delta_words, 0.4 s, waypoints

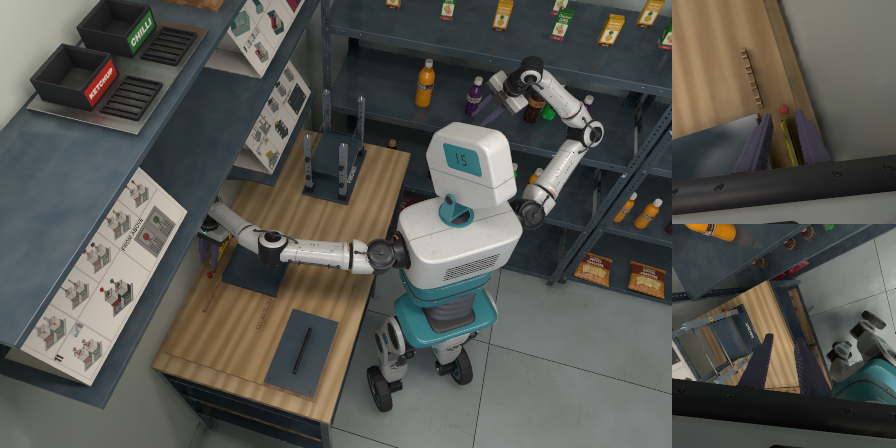R 459 1274 1251, -33 92 20, 60 37 -71, 32. L -455 1645 928, -15 94 -30, -89 0 46, 34. Base. Camera 1727, -1 83 55, 100 1 0

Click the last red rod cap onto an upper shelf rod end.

R right 0 L left 8 down 57 near 18 tipaway 0 B500500500
